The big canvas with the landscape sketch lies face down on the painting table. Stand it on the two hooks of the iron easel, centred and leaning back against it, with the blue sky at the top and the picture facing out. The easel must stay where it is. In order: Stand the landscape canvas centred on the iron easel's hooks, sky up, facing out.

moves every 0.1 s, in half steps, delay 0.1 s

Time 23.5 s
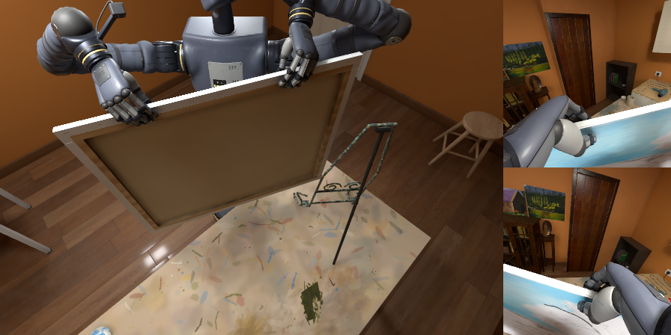C556 R443606366548588501525487404011t515531624i521557625m504558625r488558621l473559609e354609424 L522608392457583465460517590010t514469624i521444626m503443625r488443622l472442610e603609447

R594502550506512497500e535462481 L603504523497502500500
R595502549504512496500e542458480 L605504519496502499500
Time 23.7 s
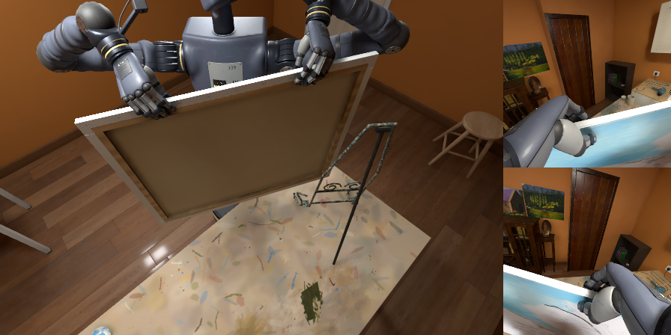C556 R453607371548588500522488403011t515532624i521557625m504558625r488558621l473559609e358605422 L532608394456583466462518591010t514469624i521444626m503444625r488443622l472442610e608620452

R594502547506512494500e551454480 L605504516496502499500t508463483m501507497r500503499
R594502544506512494500t508534484e558452478 L603504515496502499500
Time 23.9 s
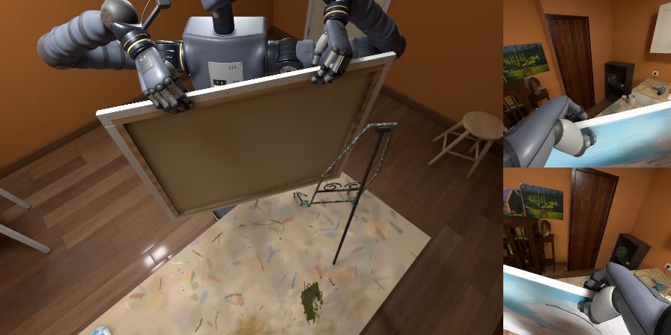C556 R464608375549587500518489402011t515532624i521557625m504558625r488558621l473559609e363601420 L543609396455583466465519592010t514469624i521445625m503444625r488443622l472442610e610631457

R594502542504512496500r500497499e565448480 L602504513496502499500
R595502540504512496500l499493498e573448482 L603506512493502499500
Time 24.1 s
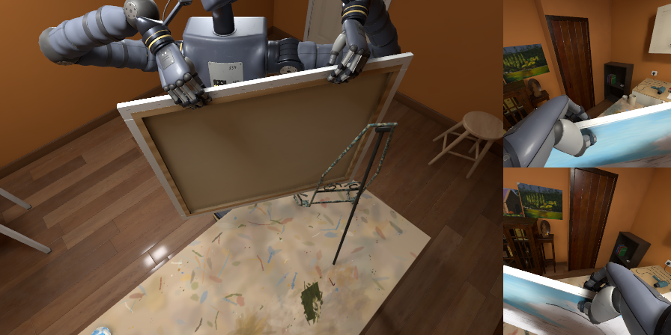C556 R474609379549587499515490402011t515532624i521557625m504558625r488558621l473559609e370595418 L554610397454582466468520593010t514469624i521445625m503444625r487443622l472442610e611639461

R597502542506512494500e579448485 L603504512493502499500
R598500540506512494500e585450488 L603504512494500500500
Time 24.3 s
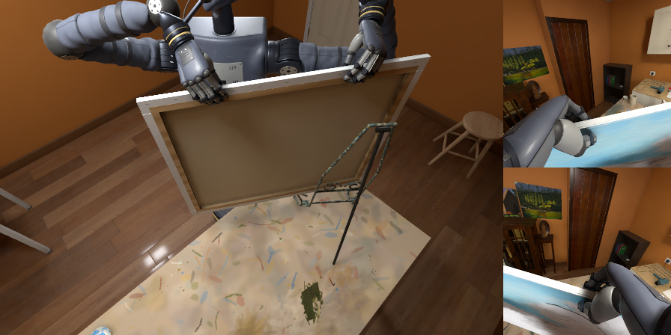C556 R484609383550587498512491401010t515532624i521557625m504558625r488558621l473558609e378590416 L565610398454582466471522593010t514469624i521445625m503444625r487443622l472442610e611647464

R598500540504512493500e590454491 L603502512493498499500
R598500537504510493500i500490496e595458495 L603502512492498500500
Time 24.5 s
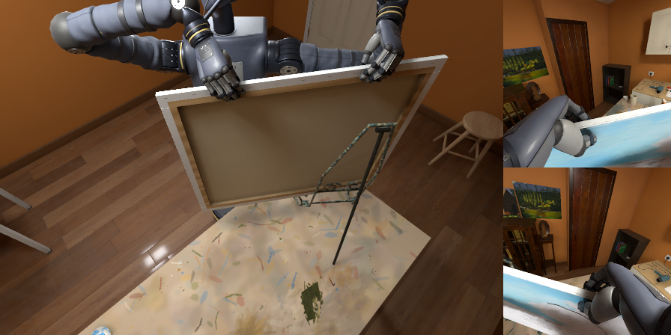C556 R494610387551586497509492401010t515532624i521556625m504558625r488558621l473558609e387585415 L576611399453581466473523594010t514470624i521445625m503444625r487443622l472442610e610651466

R598498535504510493500e598462501 L601500512492496500500t509462482i499514493m501505497
R598496535506510494500e600466506 L599500513492496500500
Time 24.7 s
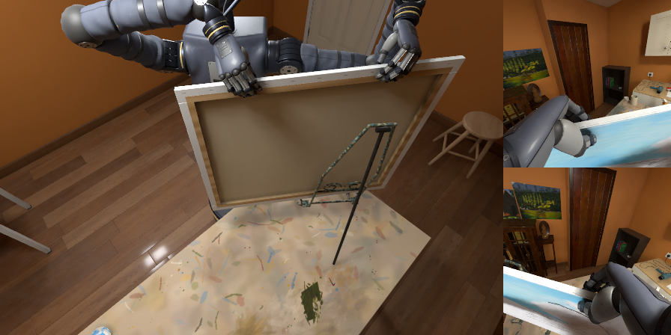C556 R505610391551586497507492401010t515532624i521556625m504558625r488558621l473558609e397581414 L587611401452581466475525594010t514470624i521446625m504445625r487443622l472442610e610654467

R598498535506510494500e603472509 L601500515492494500500i499513494
R596496533504508493500e601478512 L599500516490492501500m500504498l501506498
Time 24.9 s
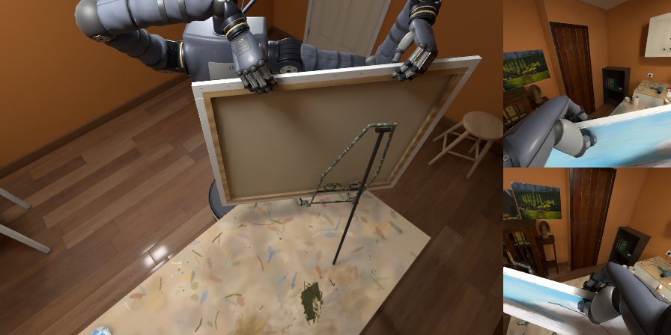C556 R515611394552586497504493400010t515532624i521556625m504558625r488558621l473558609e408578415 L598611402451580465477527594010t514470625i520446625m504445625r488444622l472442610e610655467

R591496530e592480520 L592498515489490500500
R582494525504506493500e581476538 L584496515t510461482i500512495m500503499
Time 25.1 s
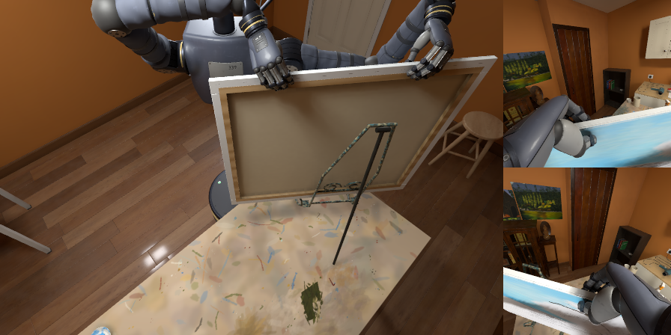C556 R526611397552585496503493400010t515532624i521556625m504558625r488558621l473558609e418576417 L608612404451579464477529593010t514471625i520447625m504445625r488444621l472442610e610655467

R569494521504506493500e568474545 L568496514492488500500i500511495r500501500
R555492518e555478541 L555496512492488500500l501505498
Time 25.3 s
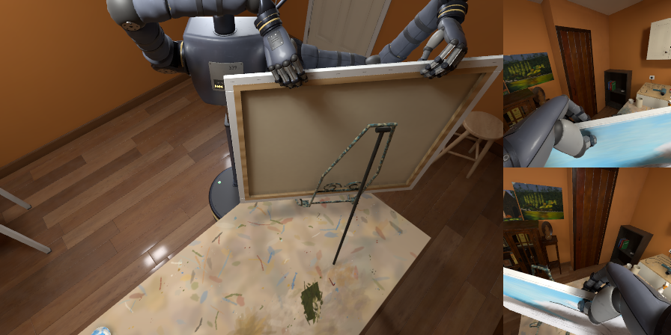C556 R534611399553585496502494400010t515532624i521556625m504558625r488559621l473558609e426573421 L616612405451579463477530593010t514471625i520447625m504445625r488444621l472442610e610654466

R541492512e543488528 L541494510492486500500
R530492510503504494500t509534484e531498514 L528494505t511460482r500502499
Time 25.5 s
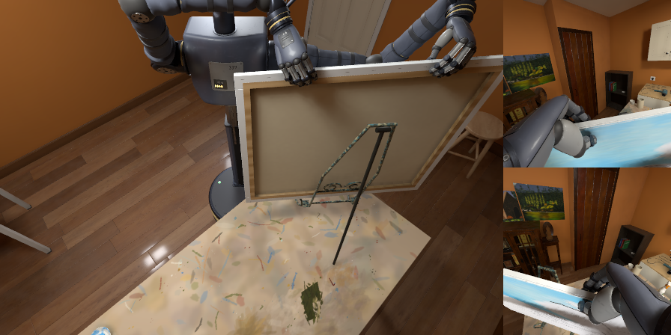C556 R539611401553585496502494400010t515532624i521556625m504558625r488559621l473558609e431572424 L621612406451578461477531592010t514471625i520447624m504445625r487444622l473442609e610653466

R516492504e516502504 L516494501l500504499
Re504500501 L503494497494488500500
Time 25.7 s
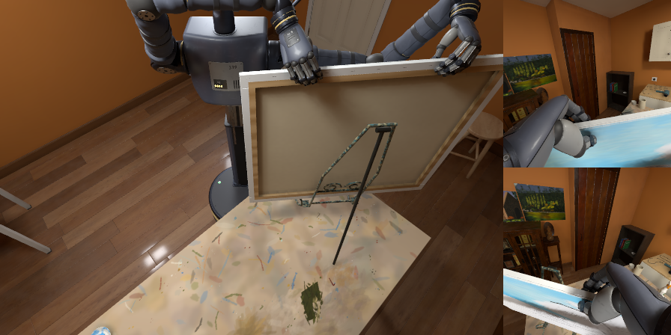C556 R541611401553584496502494400010t515532624i521556625m504558625r488559621l473558609e433572425 L624612407451578461477531592010t514471625i520447624m504445625r487444622l473441609e610652466

Ll499504499
hold
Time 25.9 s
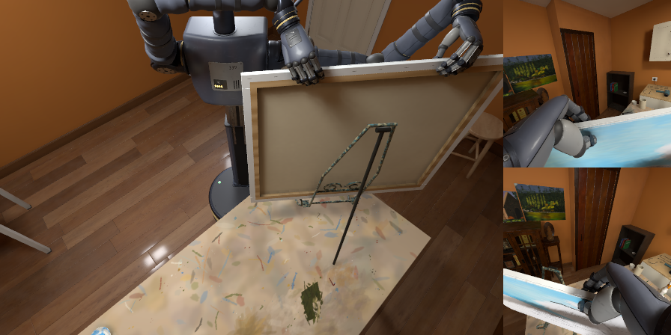C556 R541611401553584496502494400010t515532624i521556625m504558625r488559621l473558609e433572425 L624612406451578461477532592010t514471625i520447624m504445625r487444622l473441609e610652466

R496490501503502494500 L494496500496488501500
R497490503510498496500 L497496500501490501500
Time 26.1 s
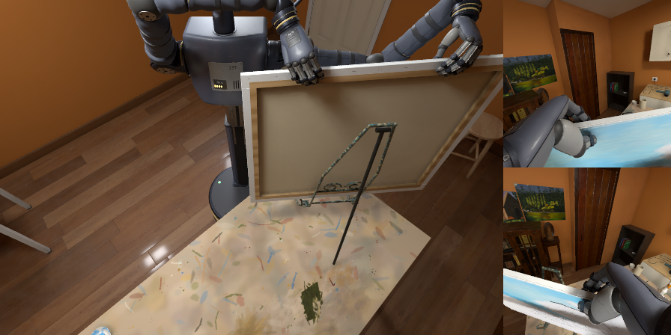C556 R541611401554584496502494400010t515532624i521556625m504558625r488559621l473558609e433572425 L623612407451578461477532592010t514471625i520447624m504445625r487444622l473441609e610652466

R499490499514494497500e493506490 L497498497509494503500t512460482l499504499
R497492486513494498500e493504493 L498496484509496503500t512460481
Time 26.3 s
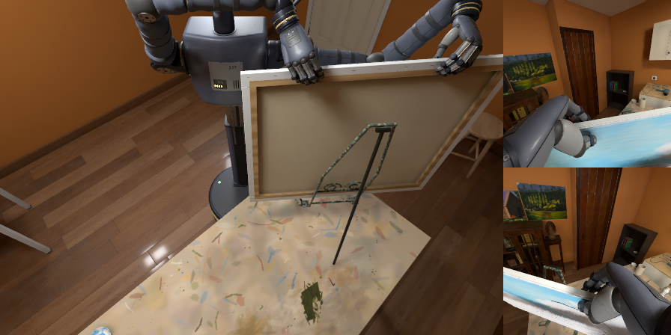C556 R541611401553585501505498400010t515532624i521556625m504558625r488559621l473557608e432573424 L624612407451579464478528593010t514471625i520446625m504445625r487443622l472441609e611650465

R497492475510496499500r500498500e494504492 L497498475506494503500
R497492469e498508487 L497496466l499504499
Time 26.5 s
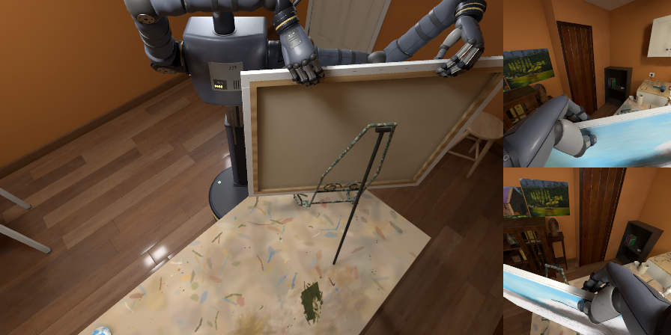C556 R541611399553585505508501400010t516533624i521557625m504558625r488558621l473557608e432573423 L624612405450580468479524595010t514470624i520446625m504445625r487444622l472441609e611648465

R498492467504502496500i499489496e501510487 L498494462499492501500
R500494466r500497499e501510487 L500494460
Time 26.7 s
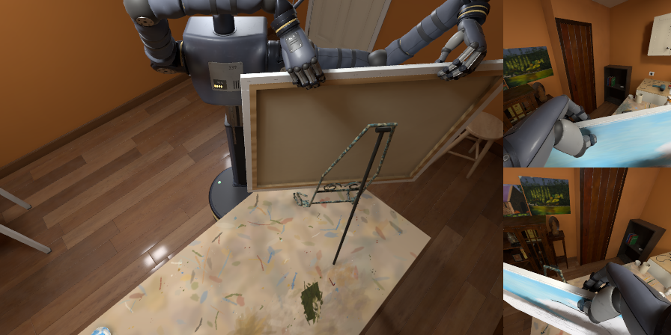C556 R541610396553585506508502400009t516533624i521557625m504558625r487558621l473557608e432574422 L624612401449580469479523595010t514470624i520445625m504445625r487444622l472441609e611647464

R498494465503504497500 L500496460
R500494463 L497496460
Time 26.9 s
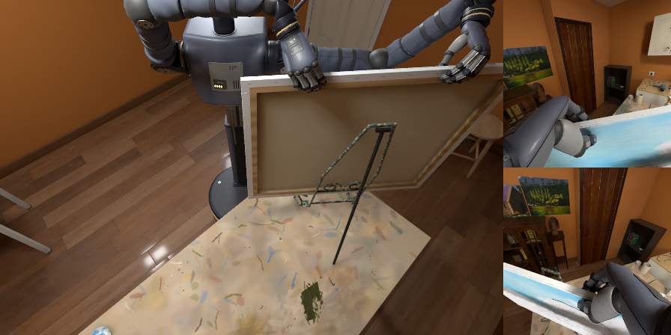C556 R541610392553585506508502400010t516533624i521557625m504558625r487558621l473557608e432575420 L624612397450580469479524595010t514470624i520445625m504444625r487443622l472440609e611645463

R498496465503506497500 L497496460l498504499
R498496465 L498496462t512461481
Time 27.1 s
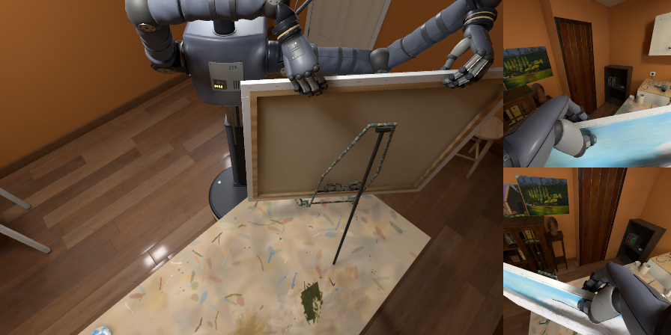C556 R541611388553585506507502400010t516533624i521557625m504558625r487558621l473557608e433577419 L624612393450581469479524595010t514470624i520445625m504444625r487443622l472440609e611644463

R498496465 L497496463
R497500466503506497500t507533484e505520480 L497500460499490501500
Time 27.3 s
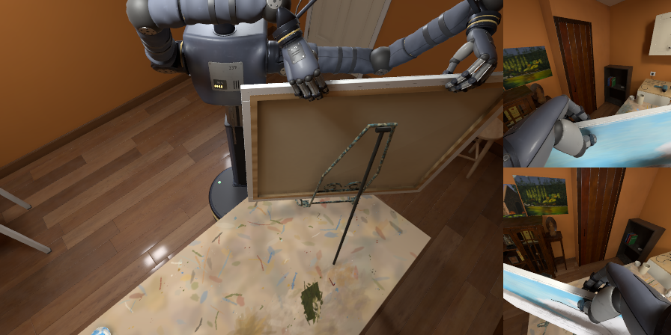C556 R542611385553585506507502400009t516533624i521557625m504558625r487558621l473557608e434578417 L624613389449581469479523595010t514470624i520445625m504445625r487444622l472440608e611643462

R497504466e507518482 L497504460499488501500
R497508466503506497500 L498508462
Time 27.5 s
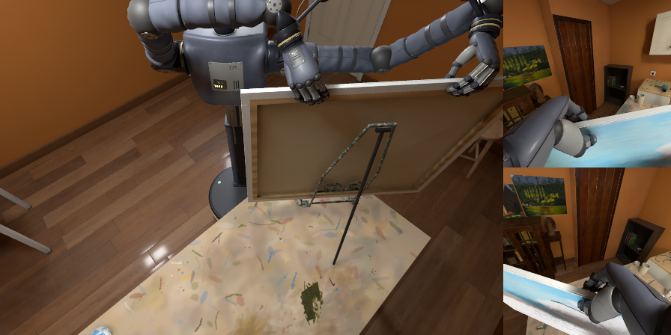C556 R542612381553585505505503400009t516534624i521557625m504558625r487558621l473557608e434580415 L624613385449581470479522595010t514470624i520446625m504445625r487444622l472440608e611641461

R500512469503506497500m500496498 L498512465
R500520480i499488495l500494498 L497520475
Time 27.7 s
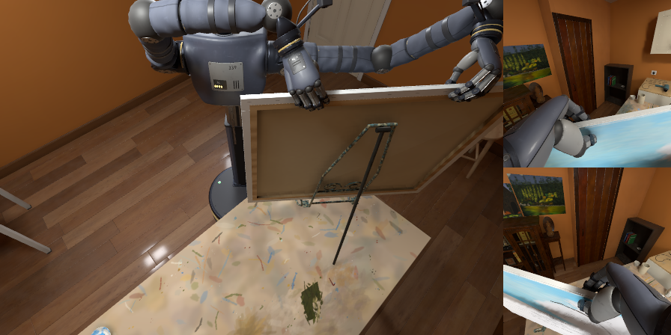C556 R542613378553584505504503400009t516534624i521557625m504558625r487558621l473557609e435581414 L624615382449581470479522595010t515470624i520446625m504445625r487444621l472440608e611641460

R499526490 L498526484t512461481
R499530499r501496499 L497530494l499504500
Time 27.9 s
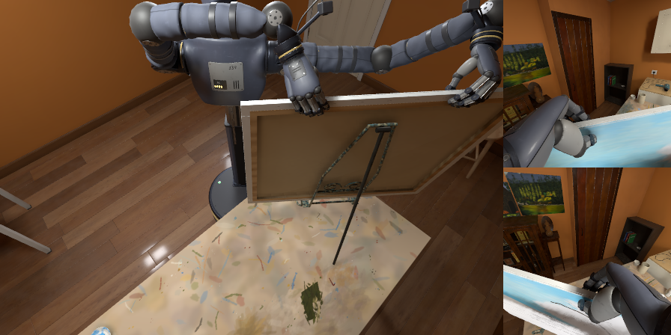C556 R542616376553584505504504400009t516534624i521557625m504558625r487558621l473557609e434583413 L624618381449581471479522595010t515470624i520446625m504445625r487444621l472440608e611642461

R497532503 L496532499494486500500
R496534504e500510489 L496534499
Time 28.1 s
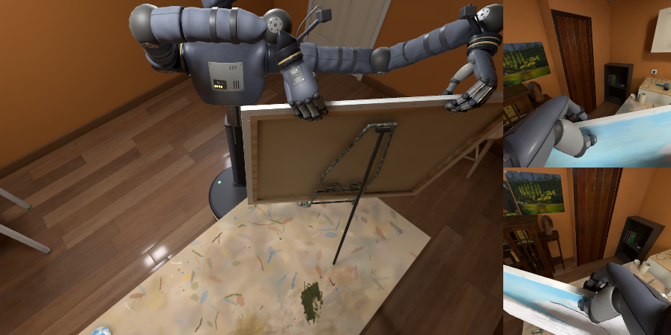C556 R542620376553584505504503400009t516534624i521557625m504558625r487558621l473557608e434583412 L624622381449581470479522595010t515470624i520446625m504445625r487444621l471439609e611645462

R497532503e500514486 L496532499i500511495l500505499
R497530503501504499500e501514487 L497528497
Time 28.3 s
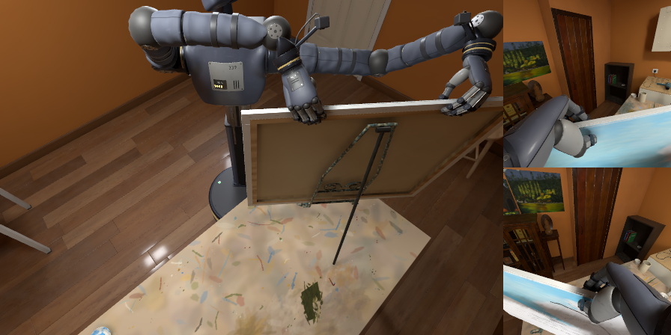C556 R541624377553584505504503400009t516534624i521557625m504558625r488558621l473557609e434585410 L624626381450581470479522595010t515470624i521446625m504445625r487444621l471439609e611648464

R499524501t506532485e501514487 L497524497e497526523
R500520503e501516484 L496518499
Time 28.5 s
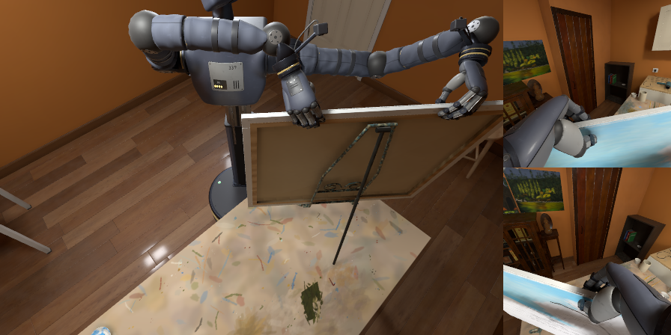C556 R541627377553585505504503400009t516534624i521557625m504558625r488558621l473558609e434586409 L624629381450581470479522595010t515470624i521446625m504445625r487444621l472440609e611650465

R499514504e501514487 L497514500
R499510504 L497510500
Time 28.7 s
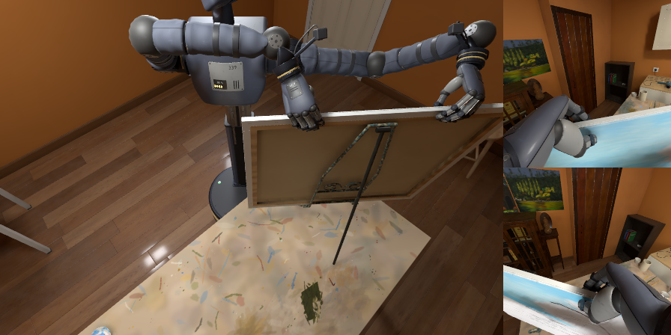C556 R541629377553585505504503400009t516534624i521558625m504559625r488559621l473558609e433588408 L624631381450581470479522595010t515471624i521446625m504445625r487444621l472440609e610651467

R497506503 L496506499
Li499510496
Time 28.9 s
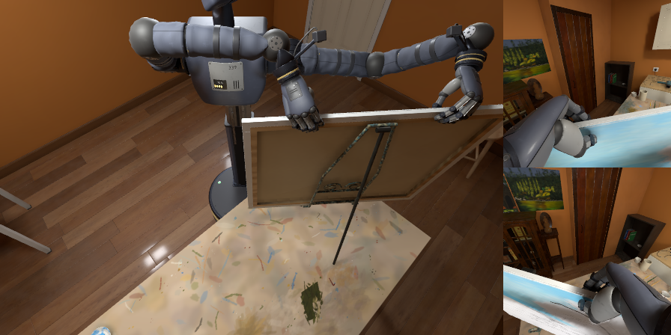C556 R541631377553584505504503400009t516534624i521558625m504559625r488559621l473558609e433588407 L624632381450581470479522595010t515471624i521446625m504445625r487444621l472440609e610652467

hold
Lt512460481
Ll499504500
R500498500500500500500t505524491i499491497m500497499r500497499l501497499 L497498497496492499500t510469489i499508497m500502499l500503500
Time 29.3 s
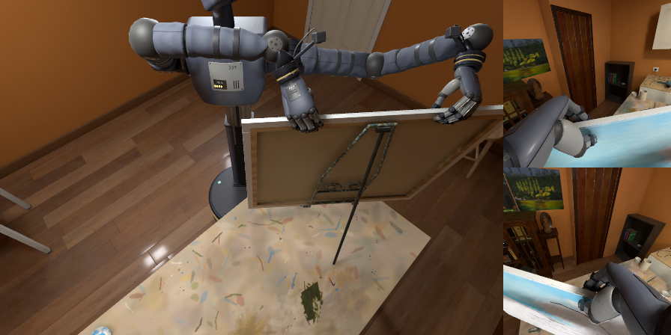C556 R541631377553584505504503400009t516534624i521558625m504559625r488559621l473558609e433588407 L624632381450581470479522595010t515470624i521446625m504445625r487444621l472439609e610652467

Rt502509498i500497499m500499500r500499500l500498500 Lt503489498i500503499m500501500r500501500l500501500
Rt500499500i500501500m500501500r500501500l500501500 L496498496496490501500t500501500i500499500m500499500r500499500l500500499
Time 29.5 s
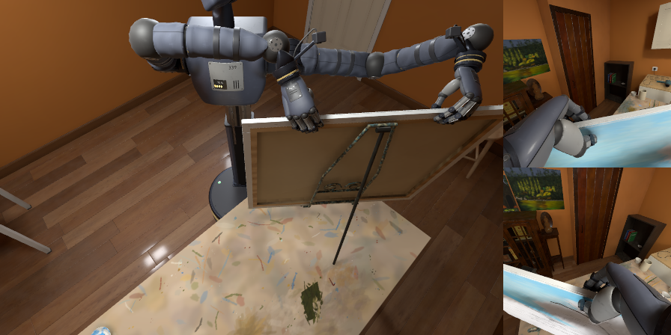C556 R541631377553585505505503400010t516534624i520558625m504559625r487559622l473558609e434588407 L624632381450581470480522595011t515471625i521445625m504445625r487444622l472439609e610652467

R499496501t500498500i500502500m500502500r500502500l500502500 Lt500502500i500498500m500498500r500498500l500498500
Rt501498499i500503499m500503499r500503500l500504500 Lt502501499i500497500m500497500r500496500l500498500
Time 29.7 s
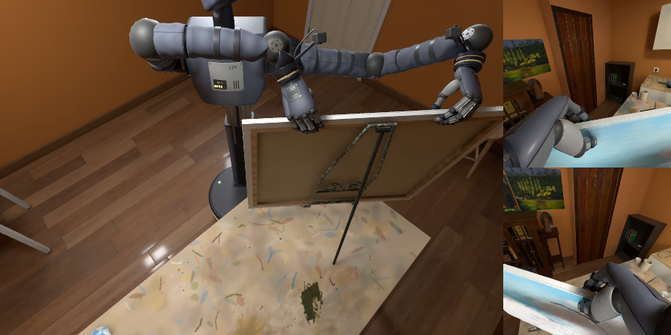C556 R542631377553585505504503400014t515531624i521560626m504560625r487560622l472559609e434588407 L624632381450581469477523595016t513475625i521444625m504444625r487443622l473438608e610652467

Rt501497500i500504500m500504500r500504500l500505500 L499498501t502502499i500496500m500495500r500495500l500497500
Rt500489500i500512500m500511500r500509500l500512500 Lt501507499i500487500m500487500r500491500l500492500
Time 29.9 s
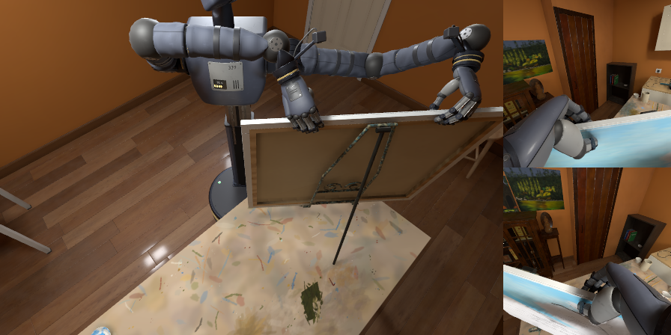C556 R541630377553584505504503400017t516530624i520562625m504562625r487562622l473562609e434588407 L624632381450581467476523594019t515476625i521442625m504442625r487440622l473437609e610653468

Rt500482500i500519500m500518500r500516500l499516501 Lt501516499i500481500m500479500r500482500l499481500
Rt500477500i500524500m500523500r500522500l497526500 Lt500520500i500477501m500476500r500475500l499474500
